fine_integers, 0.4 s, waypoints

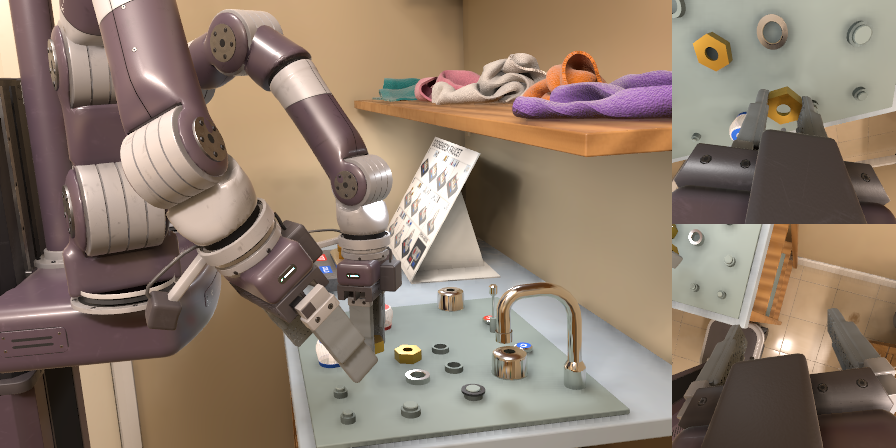R 276 -393 187, 50 23 -83, 43 -90 1, 94. L 357 -112 70, 0 -1 -100, -48 -88 1, 35. Base. Camera 230 -970 423, 10 97 -21, 99 -12 -6
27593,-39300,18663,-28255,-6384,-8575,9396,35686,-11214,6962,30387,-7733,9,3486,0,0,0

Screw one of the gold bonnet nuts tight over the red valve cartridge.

27606,-39370,18637,-28264,-6372,-8567,9396,36521,1493,8356,31412,-920,-126,2310,8,2,0
